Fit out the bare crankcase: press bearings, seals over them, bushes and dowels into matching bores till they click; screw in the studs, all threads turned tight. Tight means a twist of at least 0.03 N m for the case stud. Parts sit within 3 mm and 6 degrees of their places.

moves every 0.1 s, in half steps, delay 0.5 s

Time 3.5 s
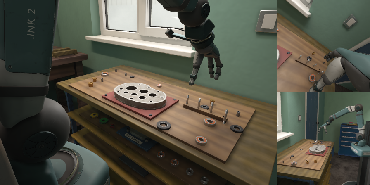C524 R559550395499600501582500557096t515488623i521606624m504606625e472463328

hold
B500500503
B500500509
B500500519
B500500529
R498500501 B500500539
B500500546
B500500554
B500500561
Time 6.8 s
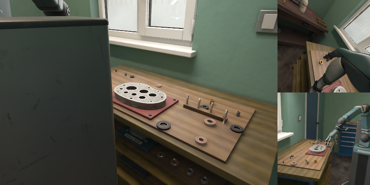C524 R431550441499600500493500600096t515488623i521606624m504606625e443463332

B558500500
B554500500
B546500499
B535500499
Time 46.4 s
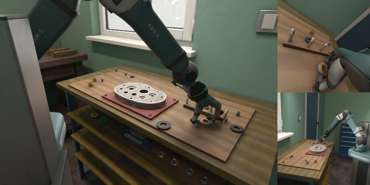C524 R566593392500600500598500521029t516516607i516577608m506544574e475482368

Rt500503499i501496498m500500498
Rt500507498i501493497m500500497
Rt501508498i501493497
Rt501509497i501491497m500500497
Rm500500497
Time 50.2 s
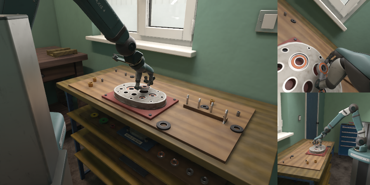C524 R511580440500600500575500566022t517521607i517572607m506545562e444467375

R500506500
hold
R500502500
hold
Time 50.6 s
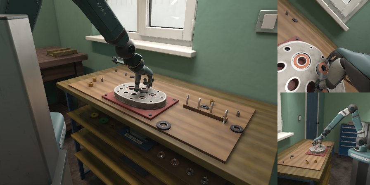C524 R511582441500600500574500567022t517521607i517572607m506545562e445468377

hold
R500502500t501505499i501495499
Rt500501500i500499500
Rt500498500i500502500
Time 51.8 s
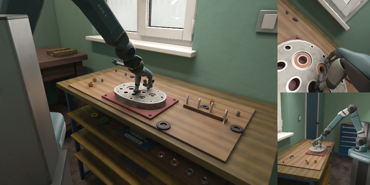C524 R510584441500600500574500567028t515517607i516576608m506545563e445468377

R500486500
R500480494500502500500
R498476482
R495474466500506500500
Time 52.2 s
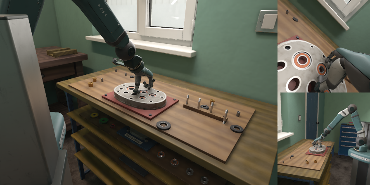C524 R511583441500600500574500567031t515515608i516579609m506543572e445468377

R492476450500508500500
R490480446500508500500
R492488450500508500500
R496494461500506500500
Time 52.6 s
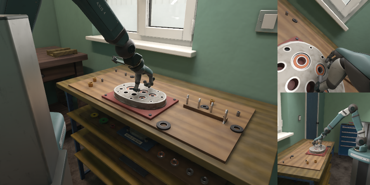C524 R511581440500600500575500567032t516514608i516579609m506544574e444467376

R498500475498504501500
R500502487
hold
R501500497
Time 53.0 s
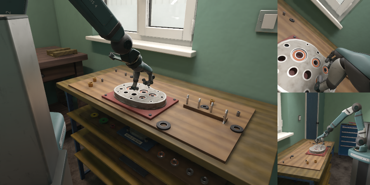C524 R509576431500600500578499563032t516514608i516579609m506544574e437464368

hold
hold
Rt500499501i500501502
Rt501496507i499506509
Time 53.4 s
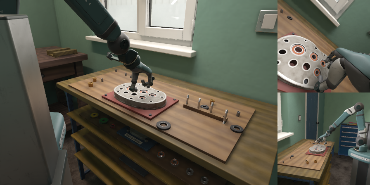C524 R508575425500600500580500560032t516514608i516579609m506544574e435464366

Rt501487514i499516515
Rt501479514i500521513
Rt497478508i501516507
Rt501485501
Rt499494499i501504499
Rt500497499
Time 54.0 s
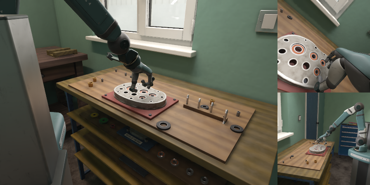C524 R508575425500600500580500560036t516512612i515583614m506544574e435464365

Rt499499500i500502499
hold
hold
hold
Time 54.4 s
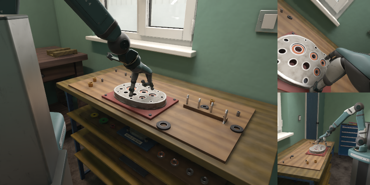C524 R508575425500600500580500560069t516489623i515603625m506544574e435464365

hold
Rt500511501i500489500
R500502500
R502504499500502500500t500512501
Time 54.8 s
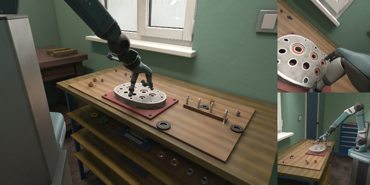C524 R508575425500600500580500560070t515487623i516602625m506544574e435464365

Rt500512500i500490499
R503502501t500512500i500488500
Rt500512500i500487500
R500502500500500500500t500512500i500487500
R500502500t500511500i500488500
R500504500t500510500i500489500
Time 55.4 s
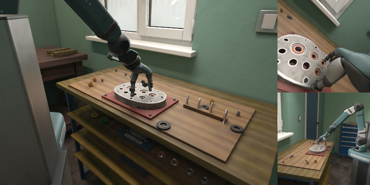C524 R508576425500600500580500560053t516499624i516591625m506544574e435464366

Rt500509500i500489500
R500502500t500509500i500489500
R500502500t500510500i500495500
R500504500t499511500i500495500
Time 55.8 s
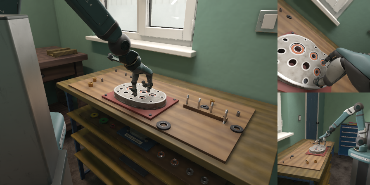C524 R509576425500600500580500560033t515512624i516577625m506544574e436464366

Rt500503499i501496499
R500502500t501514495i503482494m500500498
R500502500t501504499i501496499m499500500
R500502500t502518494i503485494m500500498
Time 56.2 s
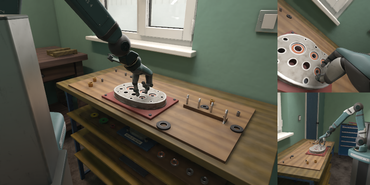C524 R509577425500600500580500560015t515524625i516563625m507544574e436464366

Rt502519493i503486493m500500497
Rt500497501i499505501m500500501
Rt500496502i499504502m500500499
Rt500498502i500504503m500500503
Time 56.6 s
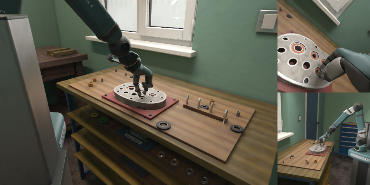C524 R509577425500600500580500560001t515533623i517555624m507544574e436464367

R500504500i499502502
R500510500t500502501i500498501
R500512500t500504501i500496500
R500510500t500504500
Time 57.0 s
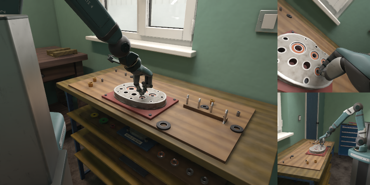C524 R509577425500600500580500560000t515540622i517550623m506544571e436464367

R499512498
R497516497t500505498i501493498m500500499
R497520497i501494498m500500497
R495526497t500508498i501490497
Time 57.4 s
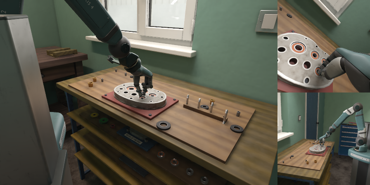C524 R509578425500600500580500560000t515538624i516555626m506544574e437464367

R495528497t501508498m500500497
R497532497i502491497m500500497
Rm500500497
Rm500500497
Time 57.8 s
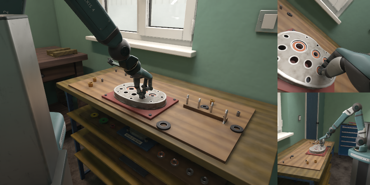C524 R509580425500600500580500560000t515540624i516553626m506544574e438465368

Rm500500497
Rm500500497
Rt500507498
R499522498t500504499i500494498m500500501
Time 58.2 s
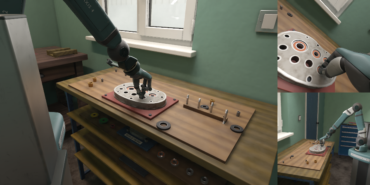C524 R508581425501600501580499559000t515542624i517552626m506544570e439465368

R500512500t500499499i500500499m500500505
R503502501t500495500i499505500m500500506
R504494501t500495500m500500506
R503484501i499506500m500500504
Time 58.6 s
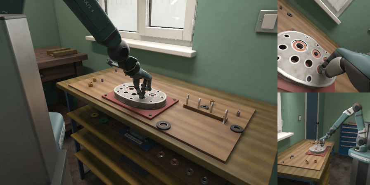C524 R508581425501600501581499559000t516542624i517552626m506544567e439465368

R503476503i499503500
R518480511i500501500
R535488518500502500500
R548496524
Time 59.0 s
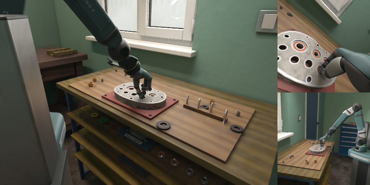C524 R508581425500600500580500559000t515540624i517552625m506544570e438465368

R549504526
R534510520
R518514511
R507514502
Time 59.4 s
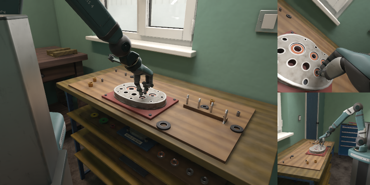C524 R510577426500600500580500560000t515537624i516558625m506544574e437464367

R502514499
R497516499
R497518499
R497520497
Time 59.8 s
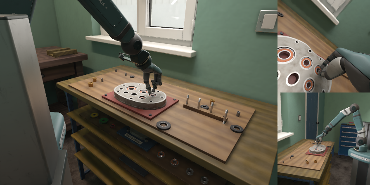C524 R519577431500600500581501559000t515537624i516557626m506544574e444467372

R494528496
R494532496
R494536494
Rt500500501
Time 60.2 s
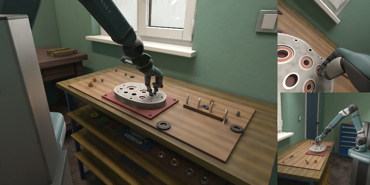C524 R520580431500600500581500559000t515537624i516557626m506544574e446468374

R494536496i499500500
hold
R496538495497500503500
Rt501498501i500499500
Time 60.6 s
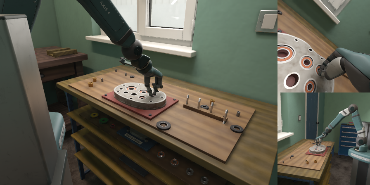C524 R520581431502600501581498559000t515537624i516557625m506544574e447468374

hold
hold
Rt501497501i500498500
hold
R498536494t502495501i499500500
